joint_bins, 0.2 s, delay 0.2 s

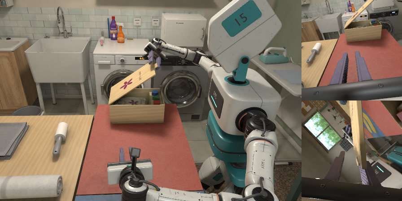R joints 62 81 -45 89 -14 85 -113, 410 -284 316, 5 99 -13, -76 -5 -64, 39. L joints 85 71 -82 78 -21 74 -82, 512 268 204, 17 -94 -31, -98 -17 0, 20. Torso joints 316. Base. Camera 446 893 773, -2 -87 -50, -100 0 3

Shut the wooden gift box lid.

116 138 120 135 137 127 106 76 128 128 128 128 128 128 128 39 128 128 128 128
